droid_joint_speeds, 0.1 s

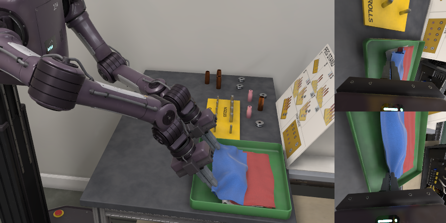R joints 90 37 -122 89 -33 -28 45, 638 -196 877, 60 0 -80, 80 0 60, 2. L joints 31 1 -46 75 11 -69 126, 637 -20 878, 60 0 -80, 80 0 60, 2. Torso joints 773. Base. Camera 654 -1038 1604, -14 85 -51, 99 16 -1

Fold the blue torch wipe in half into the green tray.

[0.08, 0.03, 0.07, 0.02, -0.12, 0.05, 0.01, 1.00, 0.01, -0.02, 0.10, 0.06, -0.03, 0.00, -0.04, 1.00, 0.000, 0.000, 0.000, 0.00]
